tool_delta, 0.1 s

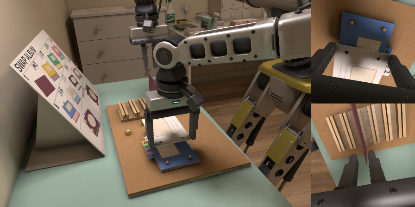R -29 246 758, 1 100 -1, -96 1 -27, 19. L 22 342 489, -2 100 0, -96 -1 -28, 94. Base. Camera 404, -2 45 89, 100 5 0

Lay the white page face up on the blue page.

R498499501499498499500 L501500502501501499495 B500500500
